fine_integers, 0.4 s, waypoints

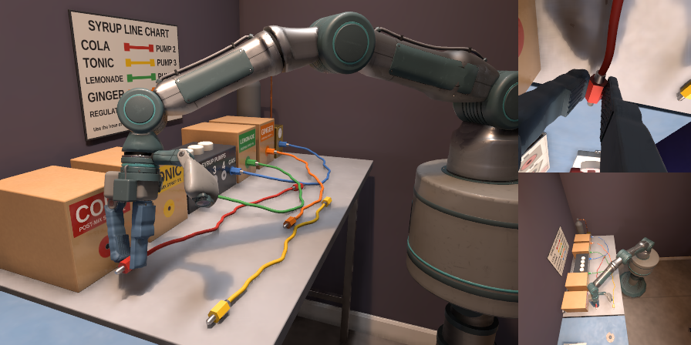R 336 729 63, -20 25 -95, -91 -40 8, 20. Base. Camera -217 977 382, 69 -67 -28, -70 -72 0
33584,72917,6261,-25012,16650,4649,1965,0,0,0

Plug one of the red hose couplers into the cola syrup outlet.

29959,76091,6908,-20299,21472,4269,0,5,-4,0
